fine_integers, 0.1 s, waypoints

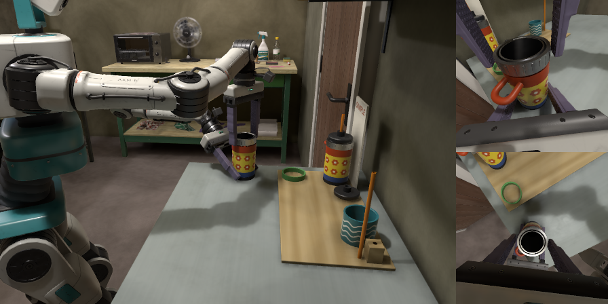R 582 -180 133, 0 0 -100, -96 -28 0, 86. L 583 -188 18, 22 -79 -57, -96 -27 0, 73. Camera 75 -1028 489, 43 82 -38, 88 -47 -1
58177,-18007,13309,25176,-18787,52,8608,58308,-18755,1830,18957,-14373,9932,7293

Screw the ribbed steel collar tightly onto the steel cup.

58190,-17955,13283,28655,-12888,52,8607,58292,-18679,1810,18895,-14261,10036,6707
